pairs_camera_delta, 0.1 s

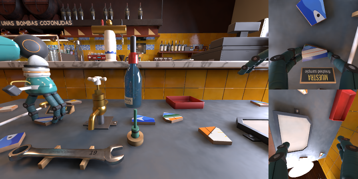R 390 -25 241, 16 79 59, -22 -55 80, 126, tips 0 -75 146, 12 74 147, -12 74 147. L -316 101 325, -1 98 21, -100 -2 6, 68, tips 0 48 146, 12 -37 147, -12 -36 147. Base. Camera 185, 0 -98 -21

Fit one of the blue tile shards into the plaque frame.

R: middle middle_x=+0 middle_y=+0 middle_z=+0 | L: position x=+0 y=-22 z=-5 rotation rx=+0.8 ry=+1.0 rz=+0.2 grip=-16 thumb thumb_x=+0 thumb_y=-11 thumb_z=+0 index index_x=+0 index_y=+9 index_z=-1 middle middle_x=+0 middle_y=+10 middle_z=-1
